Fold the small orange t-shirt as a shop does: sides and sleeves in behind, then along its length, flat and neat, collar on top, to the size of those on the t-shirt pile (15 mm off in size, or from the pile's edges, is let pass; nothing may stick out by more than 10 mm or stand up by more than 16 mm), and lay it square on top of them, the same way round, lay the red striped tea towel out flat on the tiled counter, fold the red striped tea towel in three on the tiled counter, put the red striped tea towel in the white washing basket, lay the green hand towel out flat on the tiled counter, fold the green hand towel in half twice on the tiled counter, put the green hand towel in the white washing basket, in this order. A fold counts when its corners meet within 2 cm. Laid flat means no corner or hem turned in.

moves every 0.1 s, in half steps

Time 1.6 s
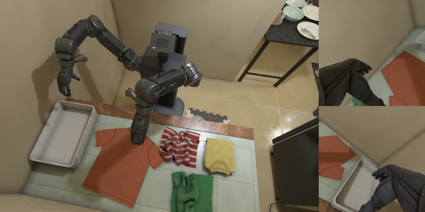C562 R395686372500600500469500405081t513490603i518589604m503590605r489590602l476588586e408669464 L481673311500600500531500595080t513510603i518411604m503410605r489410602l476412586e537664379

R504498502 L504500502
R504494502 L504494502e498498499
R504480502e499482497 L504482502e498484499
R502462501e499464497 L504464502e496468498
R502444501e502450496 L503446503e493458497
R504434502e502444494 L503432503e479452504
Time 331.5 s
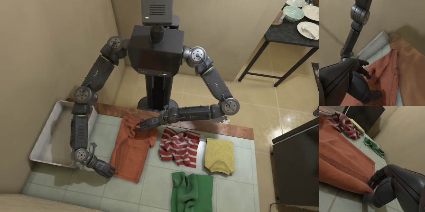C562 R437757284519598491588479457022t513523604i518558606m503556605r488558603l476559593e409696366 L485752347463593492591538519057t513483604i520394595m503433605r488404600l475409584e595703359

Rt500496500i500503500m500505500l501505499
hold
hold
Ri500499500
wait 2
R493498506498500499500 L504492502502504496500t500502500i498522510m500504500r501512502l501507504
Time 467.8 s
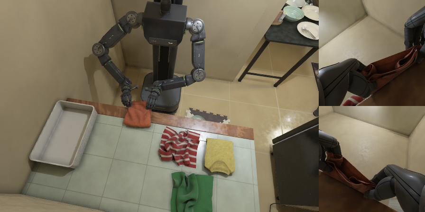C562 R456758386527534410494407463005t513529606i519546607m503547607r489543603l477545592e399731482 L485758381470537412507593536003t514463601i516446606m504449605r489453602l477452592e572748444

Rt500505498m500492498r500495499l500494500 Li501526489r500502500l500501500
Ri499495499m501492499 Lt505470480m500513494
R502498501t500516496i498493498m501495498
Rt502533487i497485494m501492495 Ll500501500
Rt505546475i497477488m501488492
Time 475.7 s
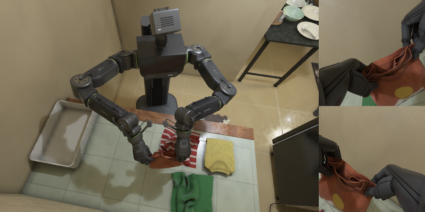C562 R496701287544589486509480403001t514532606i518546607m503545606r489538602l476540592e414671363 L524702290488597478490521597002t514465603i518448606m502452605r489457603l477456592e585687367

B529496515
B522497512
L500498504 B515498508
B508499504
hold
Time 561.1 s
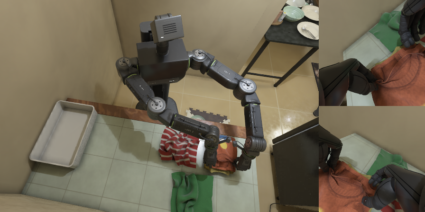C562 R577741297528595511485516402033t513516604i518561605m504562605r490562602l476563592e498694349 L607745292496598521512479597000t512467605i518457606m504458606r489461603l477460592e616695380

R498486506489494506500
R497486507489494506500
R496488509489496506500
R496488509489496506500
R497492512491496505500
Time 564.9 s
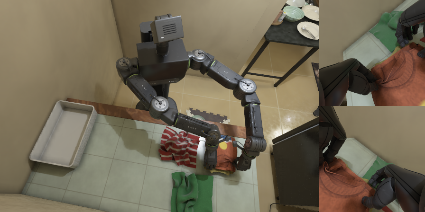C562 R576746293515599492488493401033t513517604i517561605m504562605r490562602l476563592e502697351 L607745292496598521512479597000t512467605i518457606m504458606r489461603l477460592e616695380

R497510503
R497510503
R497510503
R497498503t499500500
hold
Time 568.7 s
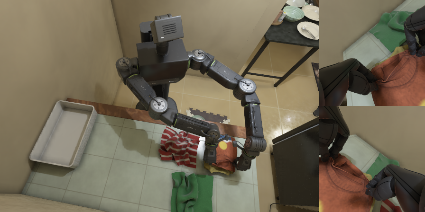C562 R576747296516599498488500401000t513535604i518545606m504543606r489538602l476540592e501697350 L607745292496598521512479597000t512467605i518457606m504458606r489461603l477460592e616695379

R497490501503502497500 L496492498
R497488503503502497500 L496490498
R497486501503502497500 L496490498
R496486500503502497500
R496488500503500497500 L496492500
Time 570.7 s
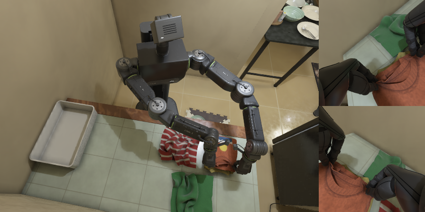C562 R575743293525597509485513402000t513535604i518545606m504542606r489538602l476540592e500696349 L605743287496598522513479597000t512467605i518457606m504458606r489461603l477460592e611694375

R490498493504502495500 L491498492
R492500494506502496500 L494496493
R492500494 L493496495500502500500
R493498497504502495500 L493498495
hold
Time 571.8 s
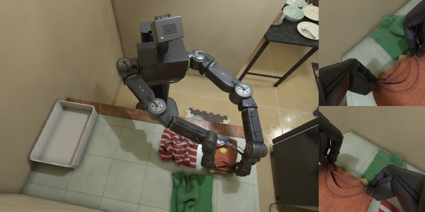C562 R573743290529595512483517403000t513535604i518545606m504542606r489538602l476540592e499697349 L604743285496598521515479597000t512467605i518457606m504458606r489461603l477460592e609694372

R482498497 L483498499
R482498497 L483496499500502500500
R482498497503500499500 L484496497
R485498496 L486496498
R486498496503500499500 L487498499500502500500
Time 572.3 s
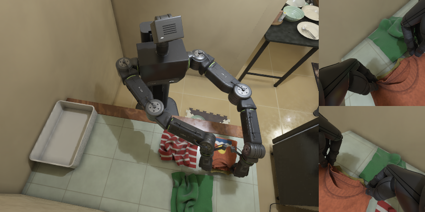C562 R571743289529595514483519403000t513535604i518545606m504542606r489538602l476540592e497697347 L601742284496598522516479597000t512467605i518457606m504458606r489461603l477460592e608694371

R488498497 L491498501
R491498501503500499500
R493498501504500500500 L497500501501500498500
R496500500 L499502502503500499500
R499504502504500500500 L502504501
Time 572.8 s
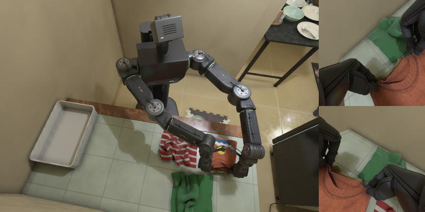C562 R569743288529594516483521404000t513535604i518545606m504542606r489538602l476540592e497697348 L600743283497597522516479596000t512467605i518457606m504458606r489461603l477460592e607694371

R504506502 L502506501503500499500
R504508502503500499500 L504508502503500499500
R504506506 L506508502503500499500
R501506507501500498500 L506506501503500499500
L504504502
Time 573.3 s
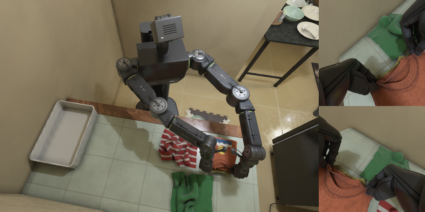C562 R571745288529594518484524404000t513535604i518545606m504542606r489538602l476540592e501697351 L602745283497597525516476596000t512467605i518457606m504458606r489461603l477460592e605695369

hold
R496500505
hold
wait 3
R496498500498498499500i498481491 L497498501498500499500t504470484i497519490
R494498498t502517491i499489495m500498497r499506501l499505501 L497498497496500500500t503480490i498510495m500502497r499494501l499496500
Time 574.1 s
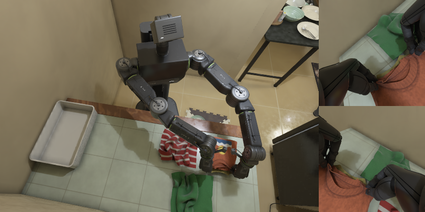C562 R571745288530594518484523404000t513535604i518545606m504542606r489538602l476540592e502697351 L602745283497597525516476596000t512467605i518457606m504458606r489461603l477460592e604695369

R495498496496498498500t500496499i500507500m500511500r499514501l498518501 L498498495t501501498i500491501m500488500r499485501l497485501
R495498496494498498500t499481501i499516500m500517500r500522500l500523500 L496498494496500500500t501517500i500482500m500481500r499480500l498478501
R493498495493496497500t500478501i499518499m500515500l501517499 L495498496494500499500t501521501i500482500m500484500r500482499l501481499
R493498495493496497500i500513499m500512500r501509499l501507499 L495498496493500501500i500486499m500488500r501490499
R493498495494496498500t500493500i500505499r501506499l501504499 L495496496493500501500t500507500i500494499m500495500r501494499l502495499
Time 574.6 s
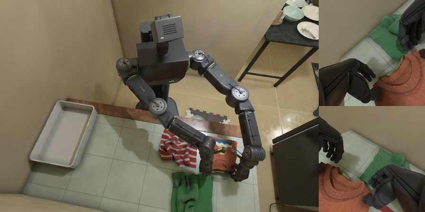C562 R571745286530594515486521403029t513519605i517561606m503559605r489560603l476562592e500698350 L602745281497598521516479596030t513482605i518439606m503440605r488440603l476438592e604696369

R495498496494498498500 L496498494t500501500
R493498495494498498500r500503500 L498498495494500499500
R493498497493498497500e488500488 L496498494494500499500
R491498496493498497500e486496487 L495498496493500501500i500501500
R493498497493496497500 L495498496
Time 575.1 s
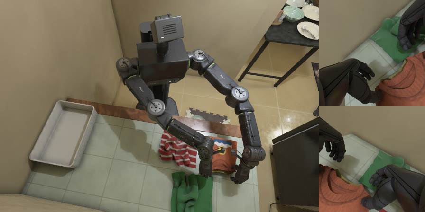C562 R571745284532594511488516402037t513514605i517564605m503564605r489564602l476565592e498698348 L602745279496599517516484597036t513485605i518436605m503436605r489436602l477434592e604696369

R493498495 L497498497493502501500
R495498496494496498500 L496498494
L497498497496500500500
hold
hold
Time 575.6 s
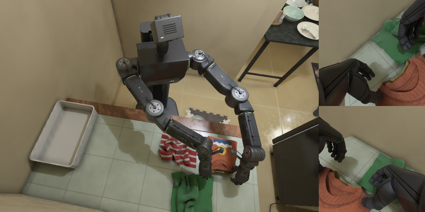C562 R571745283533594509490513401037t513514605i517564605m503564605r489564602l476565592e496698347 L602745277495599514517487598036t513485605i518437605m503436605r489436602l477434592e604697369

hold
hold
hold
R493494497 L496494498
R491490492499500497500 L494490493
R489486491 L493484491
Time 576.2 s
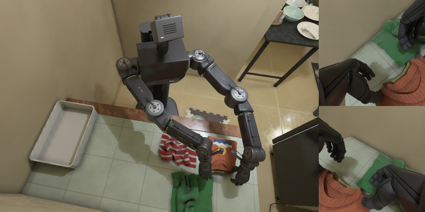C562 R570744282533594509491513401037t513514605i517564605m503564605r489564602l476565592e496698347 L601744276495599514517487598036t513485605i518437605m503436605r489436602l477434592e603697368

R490482493499502497500 L493482491498500499500
R490478498 L494478493
R491474501 L497474497
R492472503 L498472499
R492472503 L498472499
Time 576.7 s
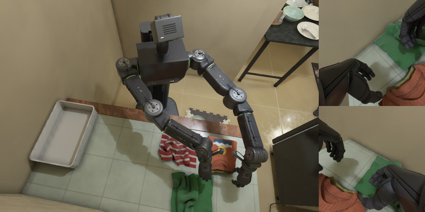C562 R569740280534594508490512401037t513514605i517564605m503564605r489564602l476565592e495696346 L601740275495599513517488598036t513485605i518437605m503436605r489436602l477434592e600695366

R492474503 L497474501
R494476504 L499474502
R494482504 L498482504
hold
L496496505
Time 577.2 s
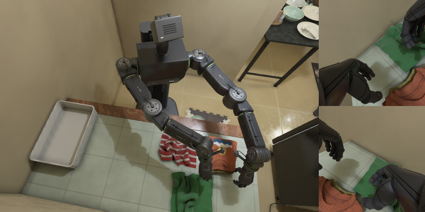C562 R569736280534594508490512401037t513514605i517564605m503564605r489564602l476565592e494694346 L601736274495599513517488598036t513485605i518437605m503436605r489436602l477434592e599693365

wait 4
L498498506
hold
hold
R487486510497492503500 L501488513496500500500
R477474518492484503500 L506476522491500501500
R467464525489478504500 L510466533487500501500
R464458528489474504500 L510460537484500502500e564488554
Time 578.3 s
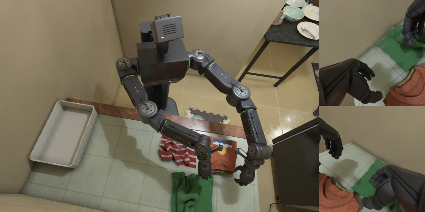C562 R566733282532595507497509400037t513514605i517564605m503564605r489564602l476565592e487692342 L603734276496600509517492598036t513485605i518437605m503436605r489436602l477434592e606692370

R462458532489470506500e429474474 L511460541482500501500e564486560
R462462534489468506500e429474478 L512464542480500500500
R458472537486466507500 L513472547480500502500
R457482540485466504500 L512480549480500502500
R457492545481464503500 L511488550481500503500
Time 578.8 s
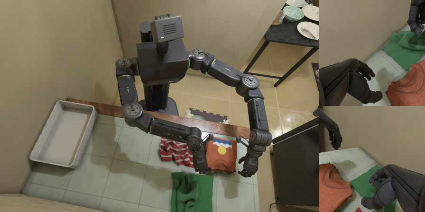C562 R558727289526596504519499402037t513514605i517564605m503564605r489564602l476565592e470687337 L606727285495600494517506598036t513485605i518437605m503436605r489436602l477434592e620690384

R457496549478464499500 L512494553482500501500
R456500551477464497500 L511498557484500502500
R457502554477464497500 L512500559484500502500
R459504556477462497500e419504500 L508502562484500502500
R460504559477462499500 L508504562484500502500
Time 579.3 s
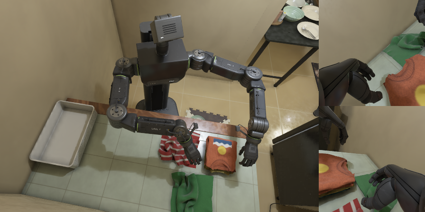C562 R550727298528596494543482411037t513514605i517564605m503564605r489564602l476565592e452688335 L609727296495598481516519597036t513485605i518437605m503436605r489436602l477434592e629693400

R461506560477462497500 L506504563483500504500
R463508560479464498500 L506506563483500504500
R465512561479464498500 L503508564484500502500
R467512562479466498500 L501512564484500502500
R469514563479466498500 L499514563485500500500
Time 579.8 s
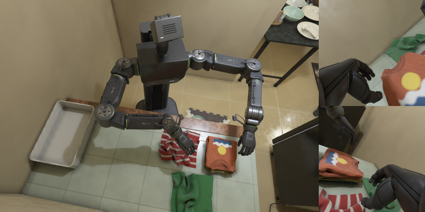C562 R543728311532594486564468430037t513514605i517564605m503564605r489564602l476565592e438690337 L610728308494595469515532594036t513485605i518437605m503436605r489436602l477434592e634695417

R470516559479468498500e451516512 L498516560486500503500
R474518556481470498500e456516512 L497516558487500501500
R475520554484472497500e462516512 L496518555488500502500
R478520551486474498500 L497520553488500502500
R481518544486478498500 L496518546490500502500
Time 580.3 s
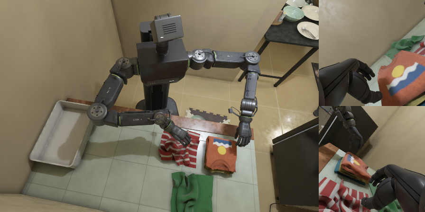C562 R538732322537591480576458450037t513514605i517564605m503564605r489564602l476565592e428694339 L610732320493591459515541590036t513485605i518437605m503436605r489436602l477434592e635696431

R487512531490484498500 L496512531
L497506516
L498502506
hold
hold
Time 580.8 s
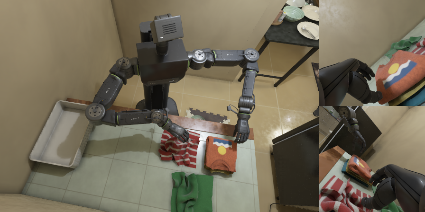C562 R536734326539590479579456457037t513514605i517564605m503564605r489564602l476565592e426696340 L610734324492590457515544589036t513485605i518437605m503436605r489436602l477434592e635696435

hold
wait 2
R498498499 L498498499
L499498497
hold
R499500502
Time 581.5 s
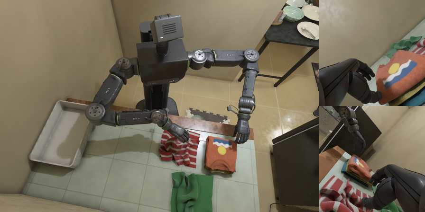C562 R536734325539590479579456457037t513514605i517564605m503564605r489564602l476565592e426696340 L610734323492590457515544589036t513485605i518437605m503436605r489436602l477434592e635696435

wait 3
Lt504498500i500496500m500499500
Lt523488498i501484499m500490502r500496501l500499500
Lt540469488i502465493m500471501r499483501l498493499
Lt539453474i504455482m500452492r498466496l494482495
Lt517446464i504462478m500452482r497454484l491472487
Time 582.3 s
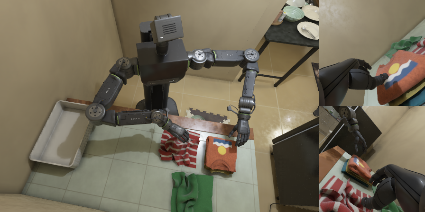C562 R537734326539590479579456457037t513514605i517564605m503564605r489564602l476565592e426696340 L610734323492590457515544589041t554457594i520402598m503406607r488417603l475426591e635696435

Lt495456467i502479484r497463481l492472483
Lt487475482i501491492l496483487
Lt491490493i500497497m500493493r499492492l498492492
Lt495496498
Rt504502500i500503500 Lt497498499r500498498l499498497
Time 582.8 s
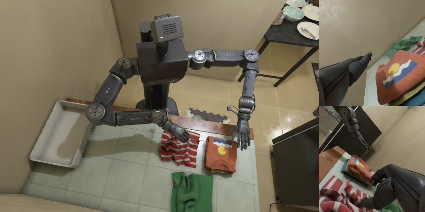C562 R537734326539590479579456457037t513514605i517564605m503564605r489564602l476565592e426696340 L610734323492590457515544589025t549414562i522380582m503373587r485379583l467398573e635696435

Rt524514498i501517499m500511502r500504501l500501500 Lt497499501
Rt541532488i503535493m500533500r499517501l498508499 Lt499500501
Rt539548474i504545482m500549491r498534496l494521493
Rt516554464i504537478m500549480r497546484l492529486
Rt492544468i502520485m500531481r497537480l493528482 Lt501500500
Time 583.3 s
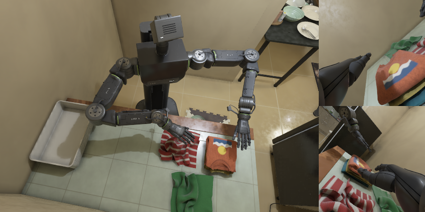C562 R537734326539590479579456457038t562562580i521611590m503615598r487600598l471586585e426696340 L610734323492590457515544589024t547413563i522380581m503372586r485378582l466397571e635696435

Rt488523483i501509492l496516488
Rm500504495r499508492l498507493 Lt499500500
Rt495503498i500501498 Lt497499500
L499494502501500503500
L503490499504498511500t499499500
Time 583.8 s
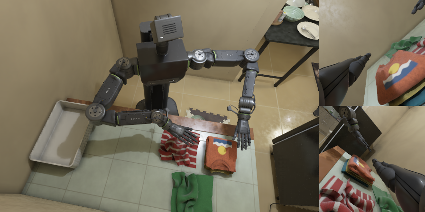C562 R537734326539590479579456457025t548587562i522620582m503628586r485621582l466603572e426696340 L610734323492590457514543589024t546412563i522380581m503372586r485378582l466397571e635696435

L505484498507496518500t501500500
L506480496510494522500
L509478495511492524500t499500500
Rt500501500 L507478494512492527500t500500499
L509478495513490530500t501500500
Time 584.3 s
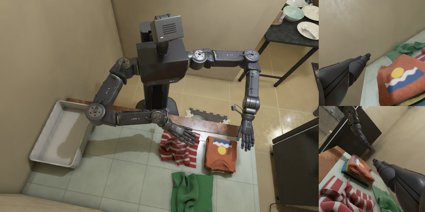C562 R537734326539590479579456457025t547587562i522620581m503628586r485621582l466603572e426696340 L612730322479591463504538592024t546412562i522380581m503372586r485378582l466397571e635695433

L507478494513490532500
L509480495514490532500
L507482494514490534500
L507484494515490535500
L507484494515490535500
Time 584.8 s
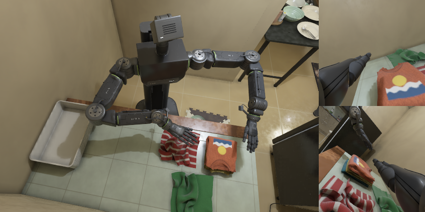C562 R537734326539590479579456457024t547587562i522620581m503628586r485621582l466603572e426696340 L613727321462587470490529595024t547413562i522380581m503372586r485378582l466397571e635695431

L507488494517488538500
L505490493517488538500
L503492493517488538500
L502494494517488538500
L502496494517488538500
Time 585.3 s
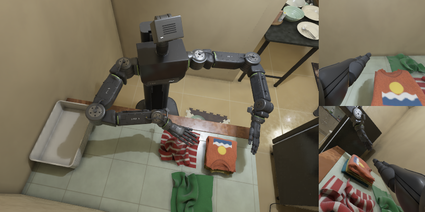C562 R537734326539590479579456457024t547587562i522620581m503628586r485621582l466603572e426696340 L614724319439576477476510596024t547413562i522380581m503372586r485378582l466397571e635696427

L502498496518488540500
L500500496518488538500
L498502495518488538500
L495504496517490538500e501500483
L495508496517490538500
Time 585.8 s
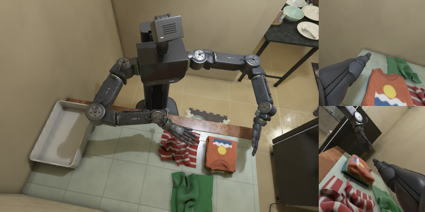C562 R537734326539590479579456457024t547587562i522620581m503628586r485621582l466603572e426696340 L613724318422559480468489594024t547413562i522380581m503372586r485378582l466397571e635696424

L495510496515488537500
L494514498515488535500
L493516497515488535500
L492518499515490535500
L492518499514490532500
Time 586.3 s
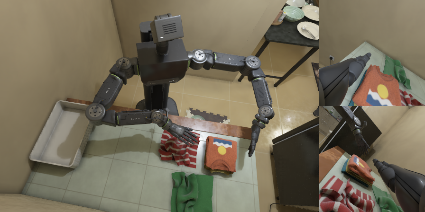C562 R537734326539590479579456457024t547587562i522620581m503628586r485621582l466603572e426696340 L612727317410538478466469589024t547413562i522380581m503372586r485378582l466397571e634697422

L492520499514490532500
L491524501512492527500
L491532501508494521500
L492542503505496513500
L492558503
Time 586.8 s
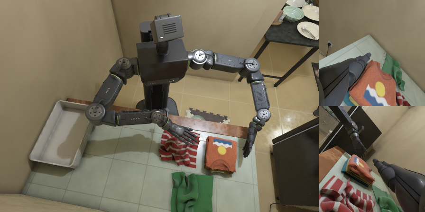C562 R537734326539590479579456457024t547587562i522620581m503628586r485621582l466603572e426696340 L611733317406523476468456584024t547413562i522380581m503372586r485378582l466397571e634700421

L492554503
L493536501
hold
hold
hold
L498498504
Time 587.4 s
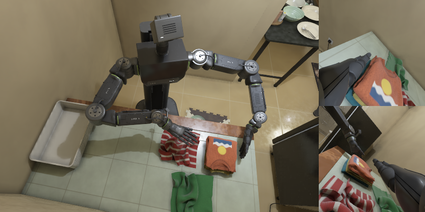C562 R537734326539590479579456457024t547587562i522620581m503628586r485621582l466603572e426696340 L610740317405522476468455584024t547413562i522380581m503372586r485378582l466397571e634702420

L496496505
L495496507
L492496508
L492496509
L490496509
